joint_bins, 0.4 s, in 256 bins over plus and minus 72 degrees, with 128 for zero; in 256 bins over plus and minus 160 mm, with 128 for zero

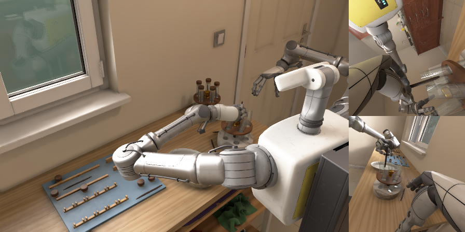R joints 59 85 -49 93 142 -76 -46, 559 -367 1025, -24 28 -93, 35 92 18, 104, tips 9 -10 133, 25 112 135, 6 113 135, -11 113 131. L joints 59 47 -53 130 121 -23 -116, 464 -111 1064, 39 -90 -18, 90 42 -14, 0, tips 18 -41 122, 20 -58 124, 7 -48 70, -11 -45 62. Torso joints 669. Base. Camera -424 741 1799, 73 -42 -54, -51 -86 -1

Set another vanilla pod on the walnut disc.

128 128 128 128 128 128 128 255 128 128 128 128 128 128 128 128 128 128 128 128 124 127 127 127 127 127 125 0 128 128 128 128 128 128 128 128 128 128 128 128 127 128 128 128
